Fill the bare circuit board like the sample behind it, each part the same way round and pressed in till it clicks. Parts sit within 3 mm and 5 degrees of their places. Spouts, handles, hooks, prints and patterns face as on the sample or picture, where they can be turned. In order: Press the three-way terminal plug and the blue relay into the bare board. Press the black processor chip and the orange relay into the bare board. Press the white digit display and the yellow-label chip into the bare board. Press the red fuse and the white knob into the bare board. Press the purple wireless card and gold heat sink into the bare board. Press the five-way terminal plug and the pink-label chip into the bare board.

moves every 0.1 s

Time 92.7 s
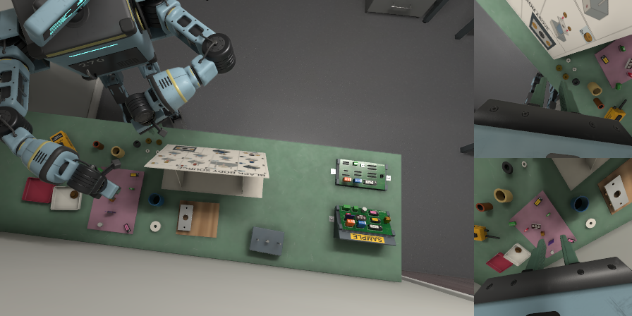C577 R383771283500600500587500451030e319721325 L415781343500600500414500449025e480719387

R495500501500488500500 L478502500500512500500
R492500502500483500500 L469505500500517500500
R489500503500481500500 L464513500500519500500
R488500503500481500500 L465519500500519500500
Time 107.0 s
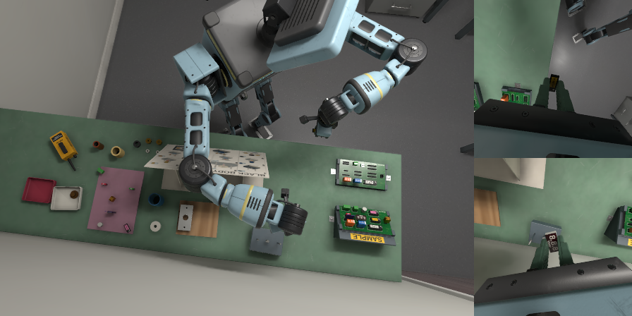C577 R535771256500600500595500531019e467723289 L576790346500600500517500598014e639728390

B517528508
B516526507
B515524507
B514522507
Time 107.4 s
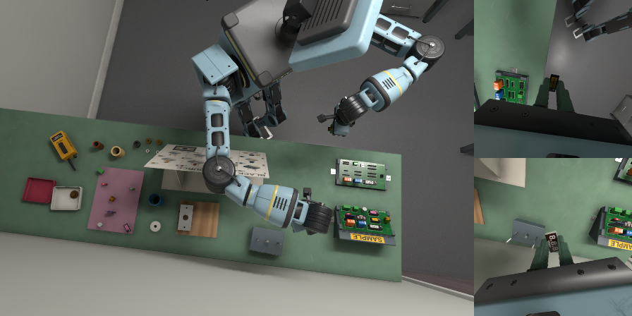C577 R553771256500600500594500533019e483723288 L591790348500600500515500599014e653728393

B513521506
B512519505
B511516505
B509514504
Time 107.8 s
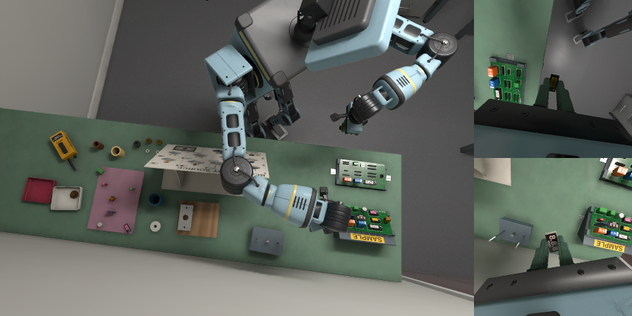C577 R565771257500600500594500534019e495723288 L602790349500600500514500599014e663728396

B508512503
B506510503
B505508503
B504506502
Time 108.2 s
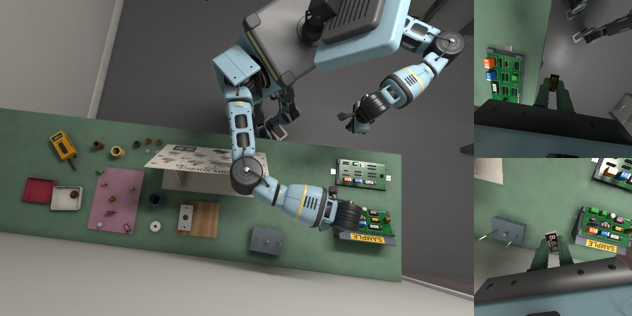C577 R572771258500600500594500535019e502723288 L608790350500600500513500599014e669728397

hold
hold
hold
hold
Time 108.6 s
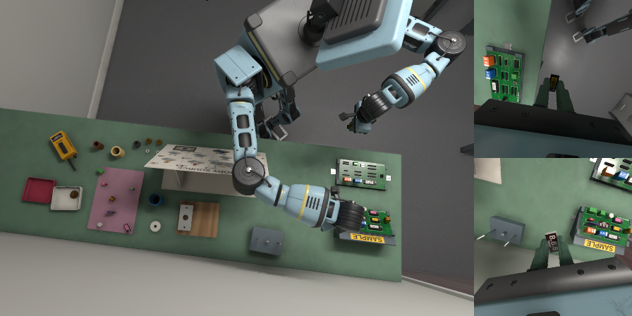C577 R573771258500600500593500535019e503723287 L609790350500600500513500599014e670728398

hold
hold
hold
hold
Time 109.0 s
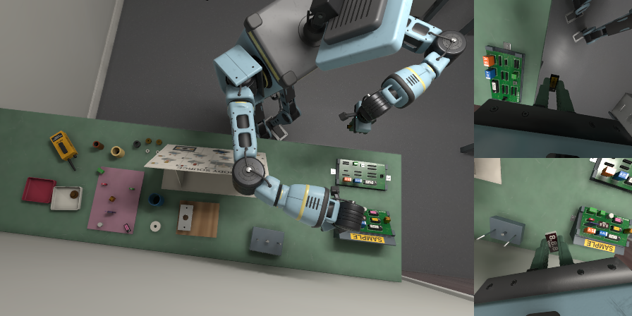C577 R573771258500600500593500535019e503723287 L609790350500600500513500599014e670728398

R502496503500502500500 L502500497
R505492507500505500500 L505500493
R509485514500510500500 L509500487
R512480520500514500500 L513500481
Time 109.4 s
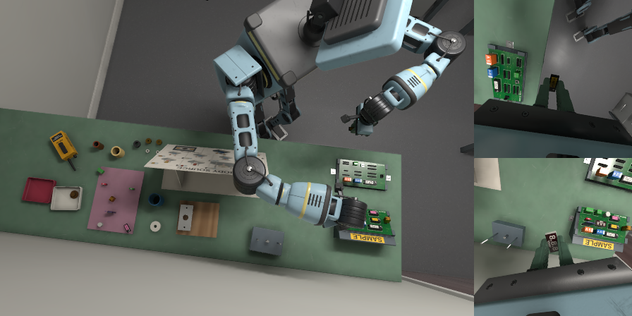C577 R575768261500600500596500528019e504721288 L611790347500600500513500599014e669729397

R516480526500515500500 L518500473
R518486528500516500500 L522500468
R516493525500516500500 L525501465
R512497520500516500500 L526502463
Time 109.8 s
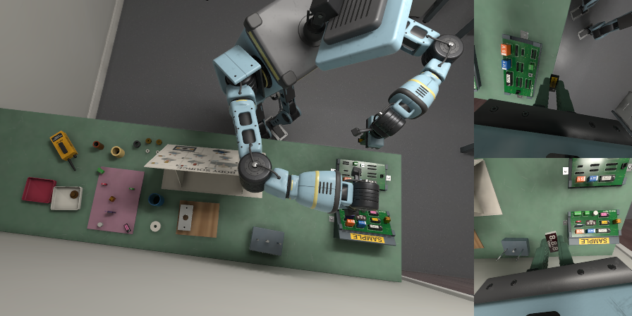C577 R582762272500600500600500504019e508717289 L620790334500600500512500599014e668730394

R507499513500517500500 L526507461
R504500506500517500500 L525514462
R502501502500516499500 L524523464
R500501500500516499500e498495501 L523530467
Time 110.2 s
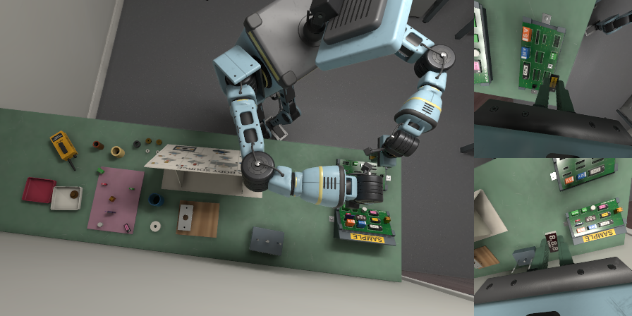C577 R584761276500600500598500482019e510716290 L629795319500600501513499599014e662735387

R499500499500516500500 L519537472
R500499500500516500500 L515540477
R500500500500516500500 L510536485
R500500500500515500500 L506529492
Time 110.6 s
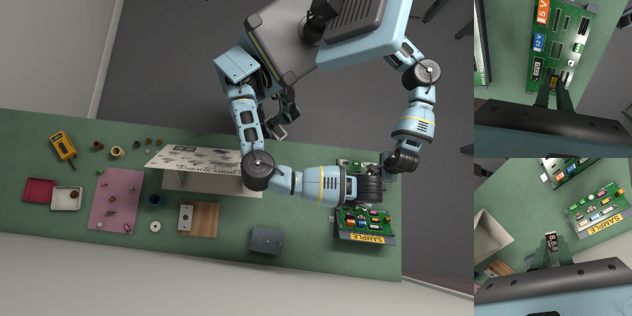C577 R584761276500600500591500459019e510715290 L637810308500600501513499599014e656744381

R500500500500511500500 L503519496
R500500500500507500500 L500512499500501500500
L500505500
R500500500
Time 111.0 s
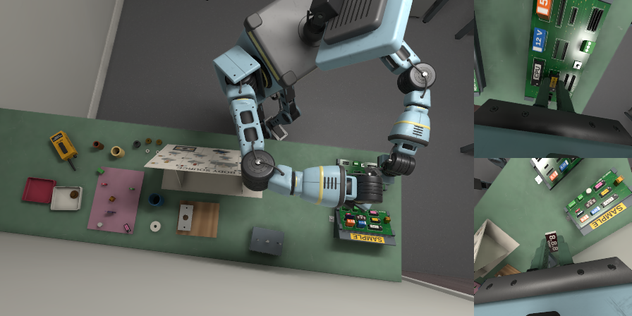C577 R584761276500600500584500445019e510715290 L638818306500600500513500599014e654748380

L500500500
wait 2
L500501500
L500503500
L500504500
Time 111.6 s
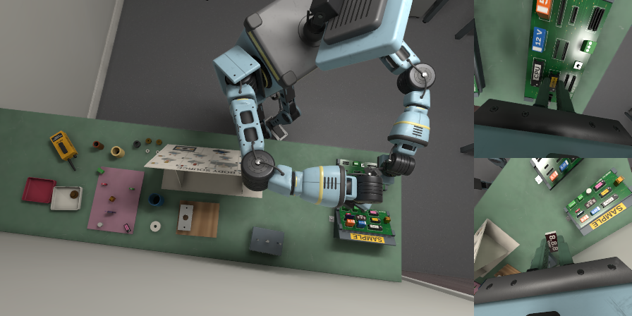C577 R584761276500600500584500446019e510715290 L638819306500600500513500599014e654748380

L500504500
L500503500
L500503500
L500502500
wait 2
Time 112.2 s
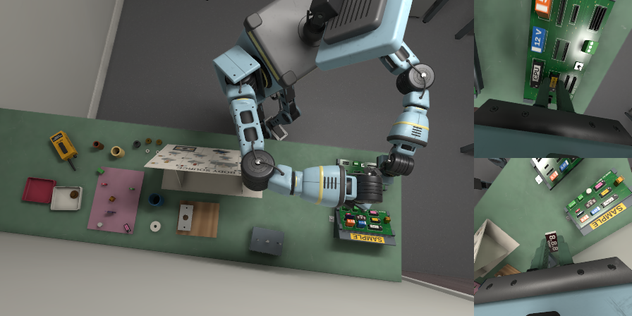C577 R584761276500600500584500446019e510715290 L638820306500600500513500599014e654749380

L500508501
L500514502501500500500
L501519502
L501523503
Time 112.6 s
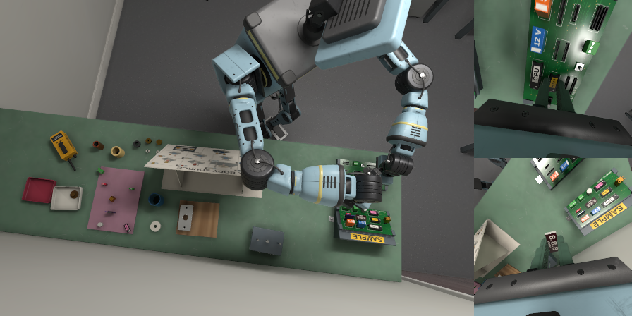C577 R584761276500600500584500446019e510715290 L638820306500600500513500599014e653749380

L501521503502500500500
L501522503
hold
hold
L501514502501500500500
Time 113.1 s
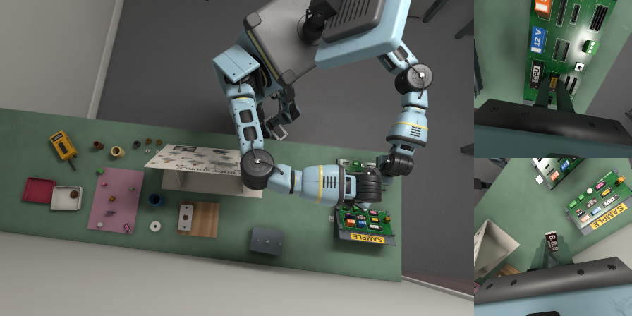C577 R584762276500600500584500446019e510715290 L638820306500600500513500599014e653749380

L500506501
L500501501500500500500
L500498500e501494500
L500497500
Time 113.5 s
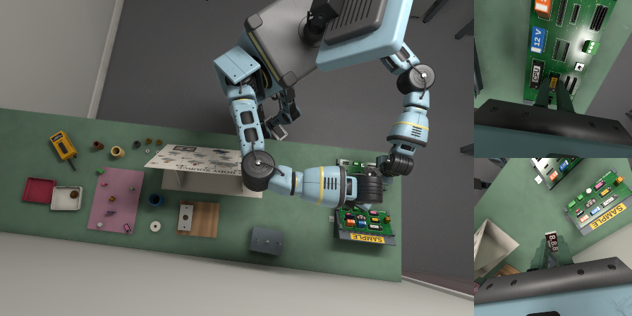C577 R584762275500600500584500446019e510715290 L638820306500600500513500599014e654748380

hold
hold
hold
L500500500
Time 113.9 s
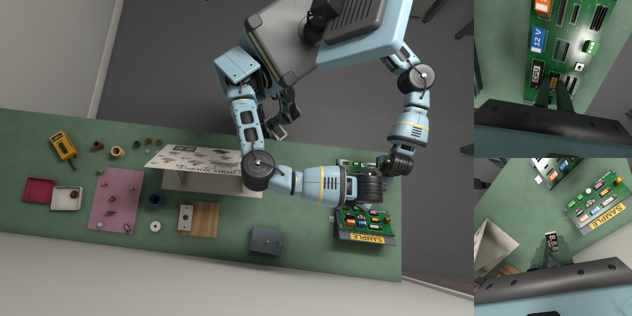C577 R584761275500600500584500446019e510715290 L638820306500600500513500599014e654748380

hold
hold
hold
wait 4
L500500500500500500510
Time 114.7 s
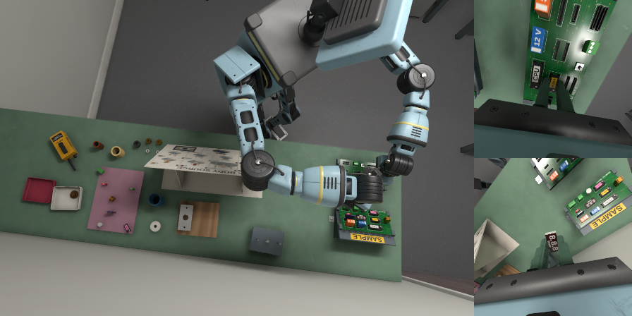C577 R584761276500600500584500446019e510715290 L638820306500600500513500599014e654748380

L500500500500500500506
hold
L500498500
L500493501
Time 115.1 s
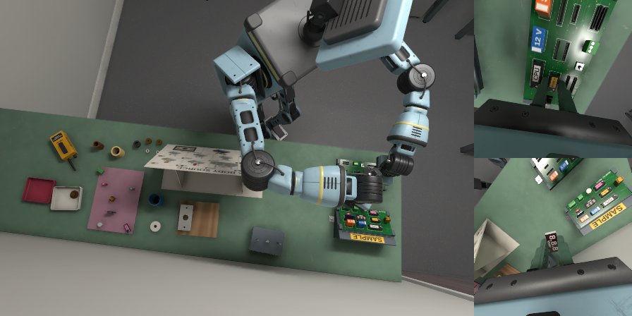C577 R584761276500600500584500446019e510715290 L638820306500600500513500599020e654748380

R501500501500501500500 L501486501500499500500
R502500502500503500500 L502480502500498500500
R505500504500506500500 L507473505500494500500
R508500506500510500500 L513469510500490500500
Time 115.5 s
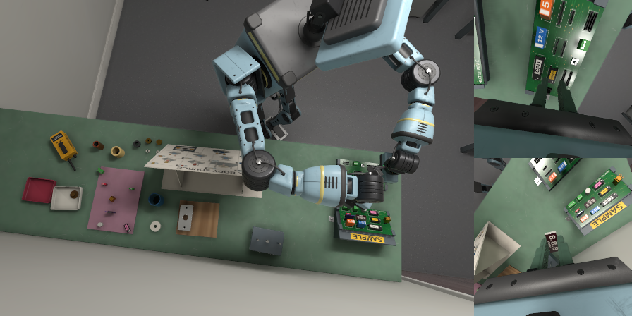C577 R585761276500600500581500442019e511715290 L639811307500600500509500600020e657743382

R513500510500513500500 L520469515500487500500
R517500513500515500500 L526474519500485500495
R520501515500516500500 L531482523500484500500
R522502517500516499500 L534490525500484501500
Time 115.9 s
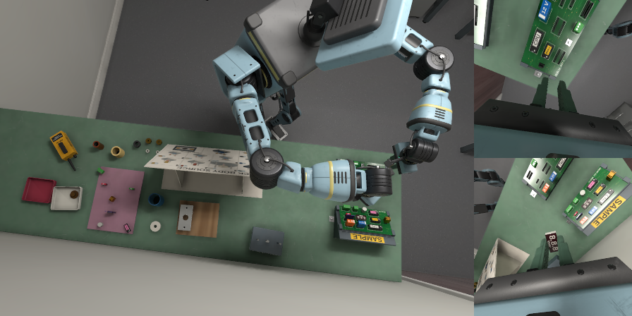C577 R592761281500600500567500426019e517714292 L650800315501600499487501599020e665737391

R523506518500515499500 L535496526501484501500
R523511518500515500500 L535498525501484500500
R523520518500516500500 L532500523500484500500
R523527518500516500500 L527500520500484500500
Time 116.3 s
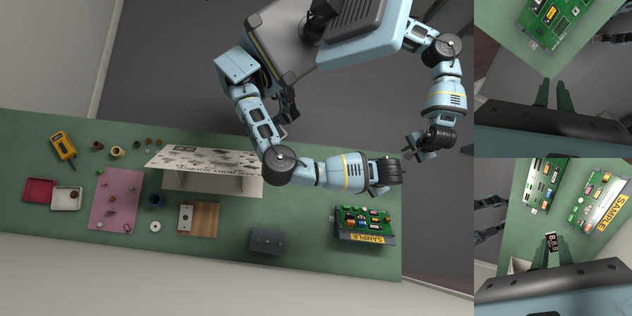C577 R602766289500600500547500412019e526715294 L665799326500600500464500593015e673736402

R523535518500516500500e522511506 L520500515500484500500
R523541518500516499500 L514500510500484500500
R523543518500516499500 L508501506500486500500
R523544518500516500500 L503501502501489500500
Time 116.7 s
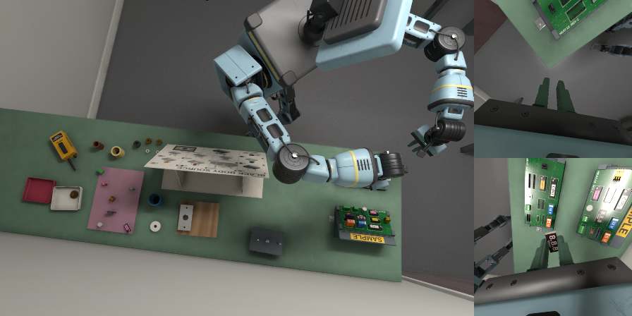C577 R612783297500600501525500403019e536721297 L672799330500600500443500582015e676736408

R522545518500516500500 L501500500500493500500
R521544516499515499500
R518542514499515499500
R515541512500515500500
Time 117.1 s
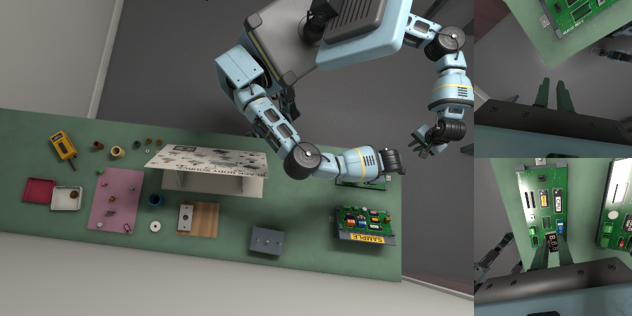C577 R621802304500600500501500400019e546732301 L672799331500600500438500579015e676736408

R510536508500512500500
R506529505500507499500
R503520503500504499500
R501513501
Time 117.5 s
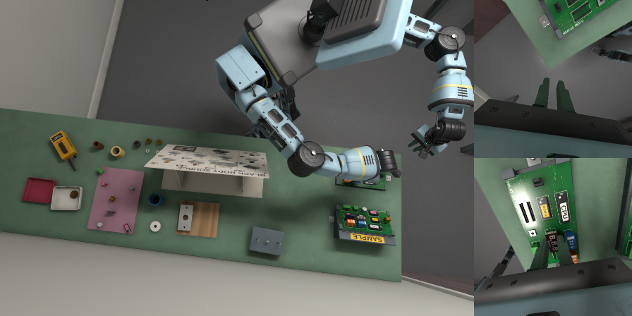C577 R624815306501600500488500401019e551740304 L672799330500600500438500579015e676736408

R500507500
hold
R500500500
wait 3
R500501501
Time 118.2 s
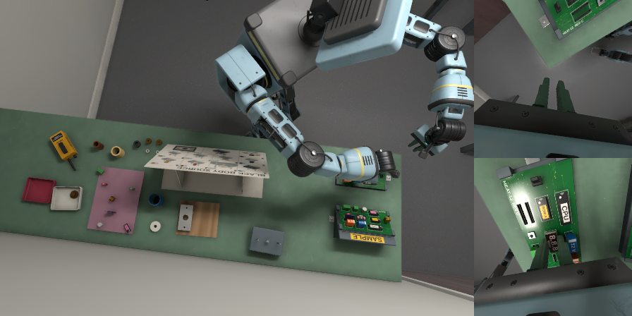C577 R624817306501600500488500401019e551741305 L672799330500600500438500579015e676736408

R500502501
R500504501
R500504500
R499504500
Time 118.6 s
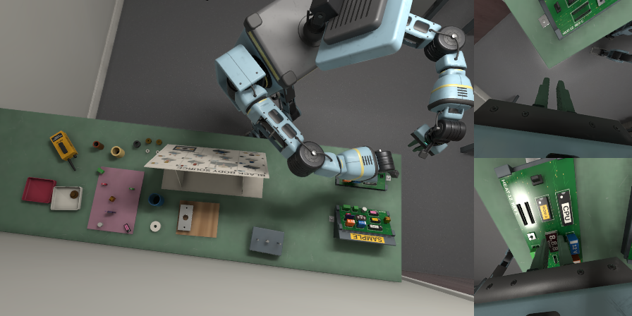C577 R624818307501600500488500401019e551741305 L672799330500600500438500579015e676736408

R499503500
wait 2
R499508500500500501500
R498514500
R497519500500500502500
